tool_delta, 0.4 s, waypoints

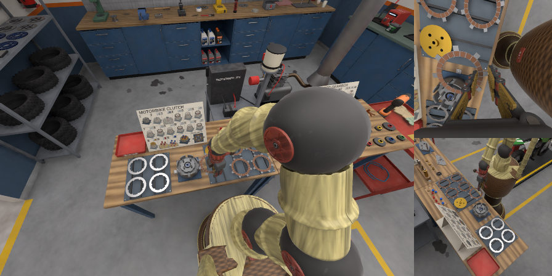R 49 791 313, 1 100 1, 45 1 -90, 25. Base. Camera 926, 0 83 56, 100 0 0

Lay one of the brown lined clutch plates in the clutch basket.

R378429498499498529494
